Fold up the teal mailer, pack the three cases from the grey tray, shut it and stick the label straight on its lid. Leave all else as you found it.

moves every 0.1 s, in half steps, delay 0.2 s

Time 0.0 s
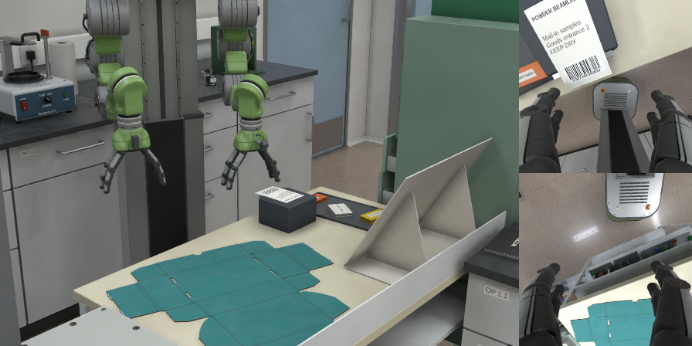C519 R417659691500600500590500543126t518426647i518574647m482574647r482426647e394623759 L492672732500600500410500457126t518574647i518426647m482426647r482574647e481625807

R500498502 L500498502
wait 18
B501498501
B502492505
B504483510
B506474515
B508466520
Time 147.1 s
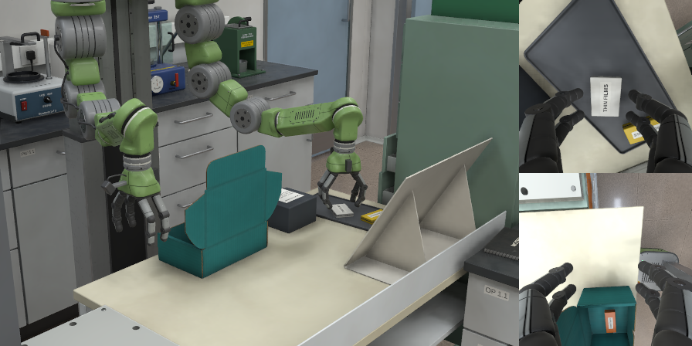C519 R432663621500600500427500568094t518445647i518555647m482554646r482445647e399617689 L556690729499600500597501522064t518540647i518460647m482460646r482540647e491636769

hold
hold
hold
hold
L498498502
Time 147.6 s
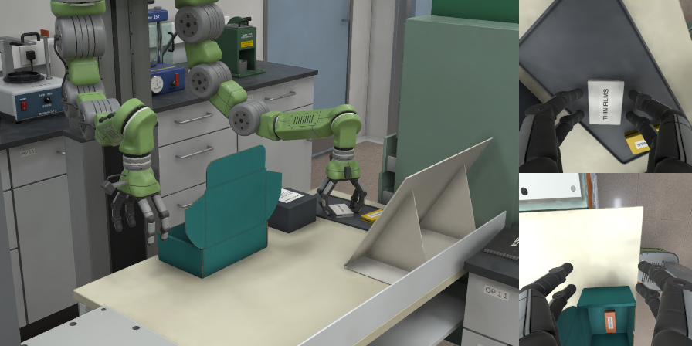C519 R432663621500600500427500568094t518445647i518555647m482554646r482445647e399617689 L556692729500600500597500522064t518540647i518460647m482460646r482540647e490637769

L498498504
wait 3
Lt500495500i500505500m500505500r500495500
hold
Lt500495500i500505500m500505500r500495500
Lt500495500i500505500m500505500r500495500
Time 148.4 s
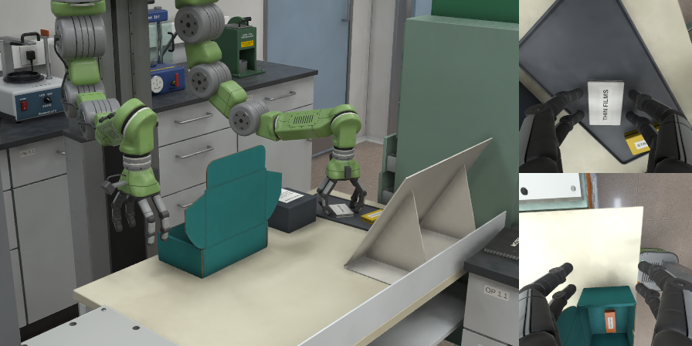C519 R432663621500600500427500568094t518445647i518555647m482554646r482445647e399617689 L556692729500600500597500522061t518538647i518461647m482461646r482539647e490637770

Lt500495500i500505500m500505500r500495500
Lt500495500i500505500m500505500r500495500
Lt500495500i500505500m500505500r500495500
Lt500499500i500501500m500501500r500499500
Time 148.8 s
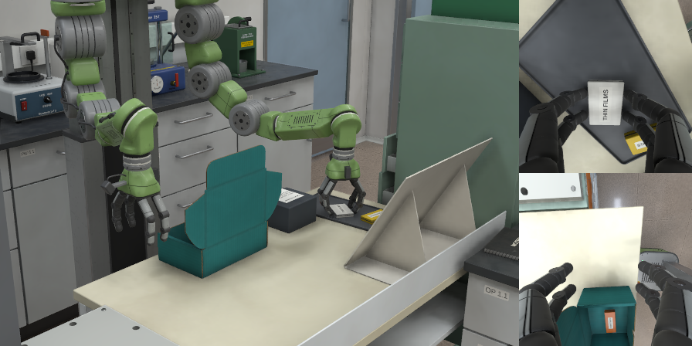C519 R432663621500600500427500568094t518445647i518555647m482554646r482445647e399617689 L556692729500600500597500522049t518532647i518467647m482467647r482533647e490637770

Lt500492498i500512498m500512498r500488498
Lt500484495i500524493m500523493r500477493
Lt500478493i500532489m500531489r500469489
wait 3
L498480500m500529490
L498460500
L498430500
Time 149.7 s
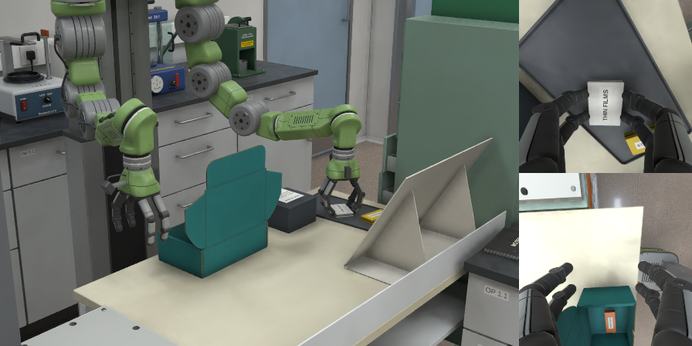C519 R432663621500600500427500568094t518445647i518555647m482554646r482445647e399617689 L556692729500600500597500522045t518530646i518469646m482469646r482530646e490636770

L494408500500502500500
L474402490500512500500
L450412479500522502500
L424446469500526502500
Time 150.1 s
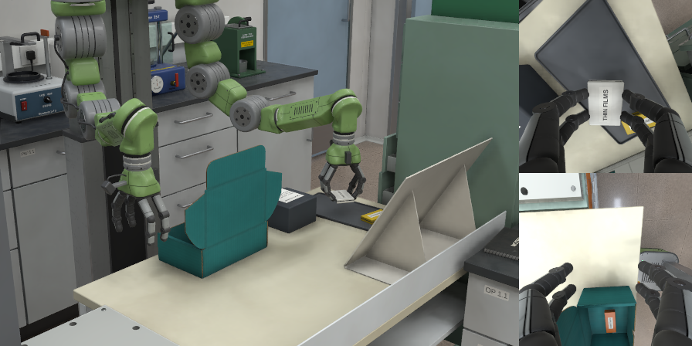C519 R432663621500600500427500568094t518445647i518555647m482554646r482445647e399617689 L555676729501600500598499521045t518530646i518469646m482469646r482530646e490631769

L405478459500528502500
L397494457502530502500
L397496457502530500500
L397498457500528500500
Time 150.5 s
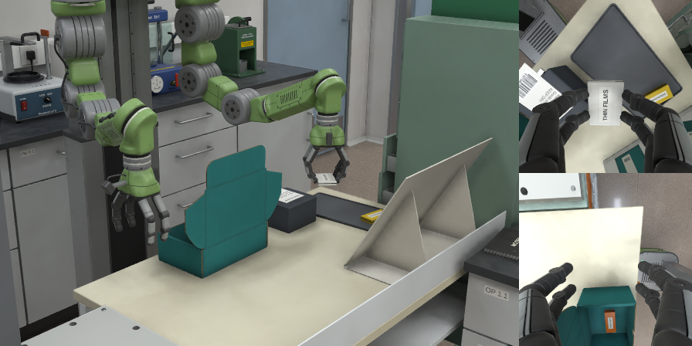C519 R432663621500600500427500568094t518445647i518555647m482554646r482445647e399617689 L538666721500600500600500501045t518530646i518469646m482469646r482530646e480628768

L397496457500528502500
L397496457500528502500
L399496457500528502500
L399498453500528502500
